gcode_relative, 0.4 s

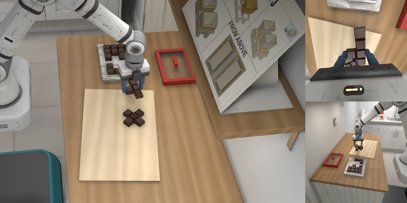R 562 -84 947, 0 -1 -100, 99 17 0, 58. Base. Camera 294 -1388 2303, 18 66 -73, 98 -18 8

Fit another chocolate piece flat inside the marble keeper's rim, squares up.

G91 G1 X6.5 Y103.5 Z-0.9 A0.4 B0.1 C-5.2 S52.5
